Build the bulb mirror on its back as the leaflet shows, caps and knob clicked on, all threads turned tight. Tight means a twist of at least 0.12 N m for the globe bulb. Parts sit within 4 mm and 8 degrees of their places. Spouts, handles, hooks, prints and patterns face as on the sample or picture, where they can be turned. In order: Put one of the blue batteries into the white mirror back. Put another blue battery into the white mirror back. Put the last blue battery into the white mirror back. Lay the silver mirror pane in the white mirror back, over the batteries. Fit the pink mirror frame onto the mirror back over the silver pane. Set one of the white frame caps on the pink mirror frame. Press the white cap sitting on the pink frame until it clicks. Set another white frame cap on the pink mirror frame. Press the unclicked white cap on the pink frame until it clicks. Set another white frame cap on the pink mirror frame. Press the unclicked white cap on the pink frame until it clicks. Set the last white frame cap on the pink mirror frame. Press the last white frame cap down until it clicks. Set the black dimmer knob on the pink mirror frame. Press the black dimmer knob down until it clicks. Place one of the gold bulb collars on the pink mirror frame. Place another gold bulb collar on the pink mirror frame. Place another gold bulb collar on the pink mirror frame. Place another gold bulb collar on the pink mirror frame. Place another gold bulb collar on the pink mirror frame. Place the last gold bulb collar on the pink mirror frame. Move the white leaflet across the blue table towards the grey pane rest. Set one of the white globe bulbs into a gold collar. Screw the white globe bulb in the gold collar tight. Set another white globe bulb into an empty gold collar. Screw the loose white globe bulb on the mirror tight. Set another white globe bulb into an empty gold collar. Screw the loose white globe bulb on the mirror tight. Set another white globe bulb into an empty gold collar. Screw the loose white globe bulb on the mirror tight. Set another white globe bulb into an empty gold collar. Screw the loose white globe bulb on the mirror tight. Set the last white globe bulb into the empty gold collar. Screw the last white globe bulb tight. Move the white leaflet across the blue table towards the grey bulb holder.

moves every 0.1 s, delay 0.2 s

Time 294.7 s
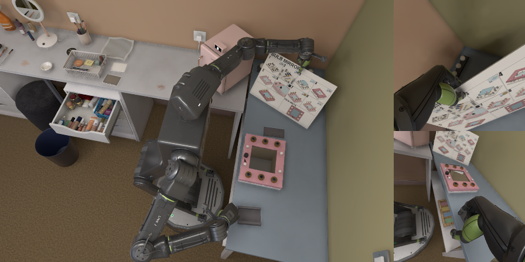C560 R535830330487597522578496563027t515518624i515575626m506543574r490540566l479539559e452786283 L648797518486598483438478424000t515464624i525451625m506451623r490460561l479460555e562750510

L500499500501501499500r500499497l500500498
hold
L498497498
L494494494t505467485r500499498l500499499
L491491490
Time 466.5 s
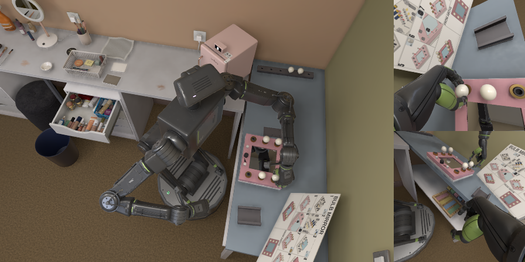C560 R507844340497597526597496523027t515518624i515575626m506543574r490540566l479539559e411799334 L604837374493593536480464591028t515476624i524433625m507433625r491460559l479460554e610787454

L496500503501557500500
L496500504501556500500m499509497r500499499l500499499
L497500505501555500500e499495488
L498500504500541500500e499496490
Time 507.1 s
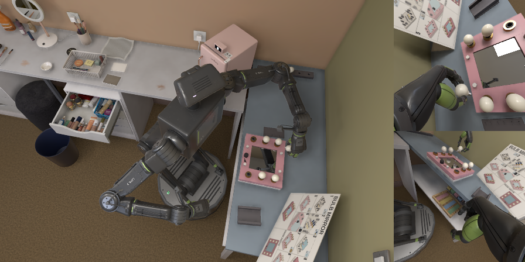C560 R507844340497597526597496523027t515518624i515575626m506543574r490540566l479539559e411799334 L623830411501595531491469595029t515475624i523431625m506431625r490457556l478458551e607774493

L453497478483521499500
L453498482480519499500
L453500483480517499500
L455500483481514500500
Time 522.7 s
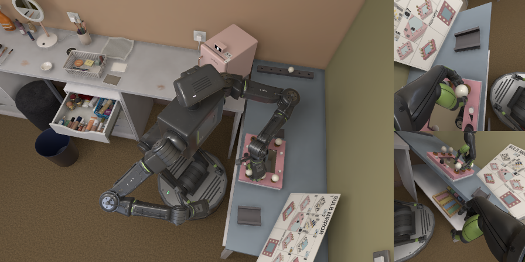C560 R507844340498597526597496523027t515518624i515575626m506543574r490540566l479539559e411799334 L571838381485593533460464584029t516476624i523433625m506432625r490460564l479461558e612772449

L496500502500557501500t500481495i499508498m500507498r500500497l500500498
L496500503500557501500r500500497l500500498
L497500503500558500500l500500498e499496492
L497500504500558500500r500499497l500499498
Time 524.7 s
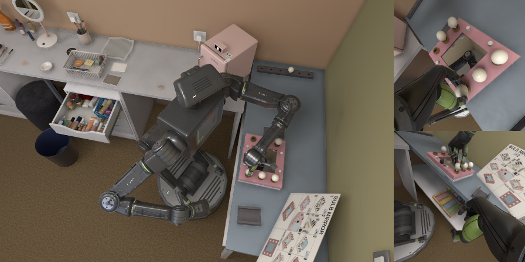C560 R507844340497597526597496523027t515518624i515575626m506543574r490540566l479539559e411799334 L571838383486593467466464413028t515476624i523433625m506432625r490458556l478458551e608766434

hold
L499499502500499500500t499486496i500506498m500506498
L499499503500496500500t500495499i500502499m500502499
L498499503500489500500t500501500i500499500m500499500e500498499
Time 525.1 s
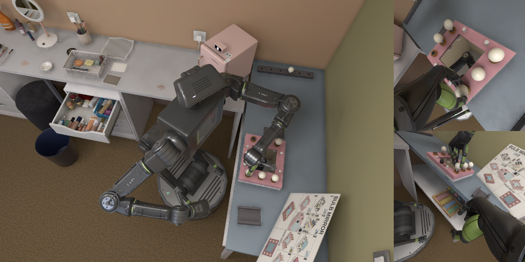C560 R507844340497597526597496523027t515518624i515575626m506543574r490540566l479539559e411799334 L571838383484593468459464416029t515476624i523433625m506432625r490457556l478458551e608765435

L497499503500480500500t500503500i499497500m500497500
L496499502500466500500t500504500i499495500m500495500
L495499502500454500500t500505500i500491500m500494500r500500503l500502503
L496499501499448500500t500503500i500494500m500496501r500501504l500501503e500507502
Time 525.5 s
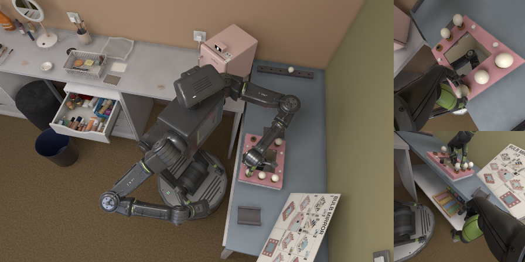C560 R507844340497597526597496523027t515518624i515575626m506543574r490540566l479539559e411799334 L571838383492593465479464409034t515479624i523431625m506429625r490457556l478458551e608765434

L496500500499447500500r500502507l501502505e501505504
L497500499500447500500r500501504l501501503e502506506
L497500499500447500500r500499503
L497499498499448500500r500500502l500500502
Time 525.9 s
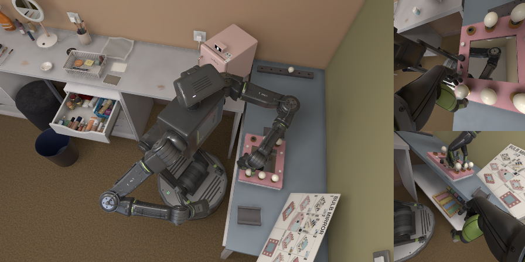C560 R507844340497597526597496523027t515518624i515575626m506543574r490540566l479539559e412798334 L570838383518593469548464420043t515482624i523424625m506424625r490459562l478460555e608768436

L498499497499448500500t500499500r500500502e504502512
L499499497499448500500l500500502
L499499497499448500500r500501501e504498512
L500499498500447500500r500501501l501500501
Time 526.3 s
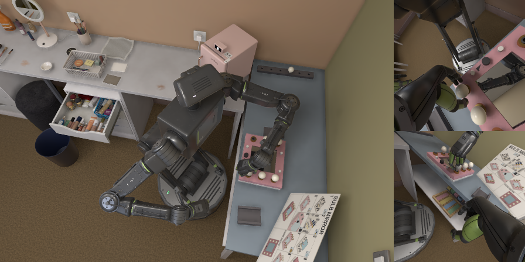C560 R507844340497597526597496523027t515518624i515575626m506543574r490540566l479539559e411799334 L570838382535593492591464478043t515482624i523424625m506424626r490459564l478460558e610771440

L501499497500447500500r500501501l501500501
L502499497499447500500
L502499498499448500500e503497511
L503499499499448500500
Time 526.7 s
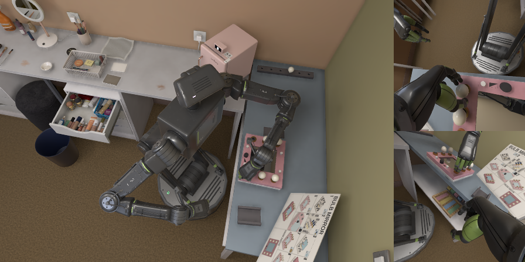C560 R507844340498597526597496523027t515518624i515575626m506543574r490540566l479539559e411799334 L570838381532593517584464541043t515482624i523424625m506424626r490460565l479460559e611771445

L503499499499447500500
L504499500500447500500e501500504
L504499500500447501500
L504499501500446500500
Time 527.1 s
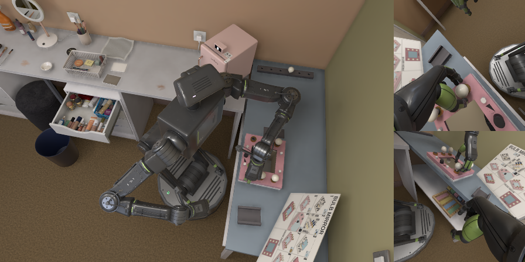C560 R507844340497597526597496523027t515518624i515575626m506543574r490540566l479539559e411799334 L570838381512593534530464589043t515482624i523424625m506424626r490460566l479460559e612770449

L503499502499450500500
L502499502499461500500
L502499502500475500500e499501496
L501500501500488500500
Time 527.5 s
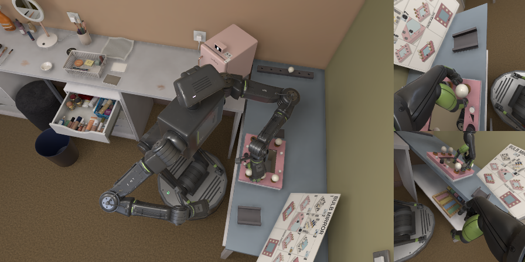C560 R507844340498597526597496523027t515518624i515575626m506543574r490540566l479539559e411799334 L571838381484593532460464584043t515482624i523424625m506424626r490460566l479460559e612773449

hold
hold
L500499502
Lt500494500i501505500m500506500
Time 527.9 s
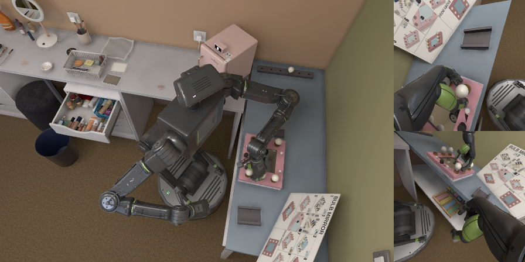C560 R507844340497597526597496523027t515518624i515575626m506543574r490540566l479539559e411799334 L571838381477593527441464572043t515482624i523424625m506424626r490460566l479460559e612773448

L500499501500501500500t500498500i501500500m500501500
L500500500500502500500t500492499i500503500m500504499r500500499l500500499
L500500500500504500500t500496500i500505500m500506500r500500501l500501501
L500500500500508500500t500499500i500505500m500505500
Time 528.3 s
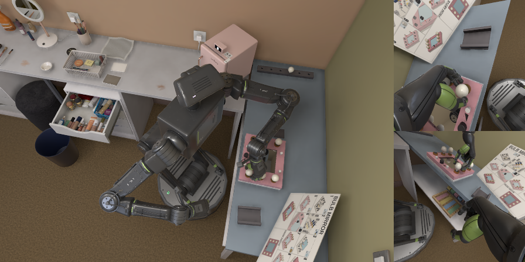C560 R507844340498597526597496523027t515518624i515575626m506543574r490540566l479539559e411799334 L571838381478593528442464573037t515479624i524426625m506427626r490460566l479460559e612773449

L500499499500516500500t500502500i500505500m500505500r500500501l500500501
L499500500500525500500i500505500m500499500
L497500500500539500500t500493499i499502500m500503499r500500499l500500499
L495499501501551500500t500485497i499503499m500505498r500500497l500500497
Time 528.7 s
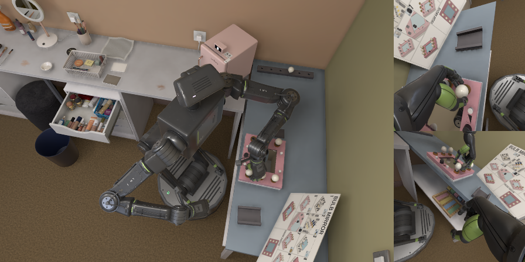C560 R507844340497597526597496523027t515518624i515575626m506543574r490540566l479539559e411799334 L571838381483593532456464582032t515479624i524432625m506432626r490460567l479461560e612773449

L495499502500556500500t501481496i499505498m500509497l501500497e500492498
L496499502500557500500t501481496i499507498m500509497r500500497
L496499502500557500500r500500497l501499497
L496500503500558501500t500482495i499507498r500500497
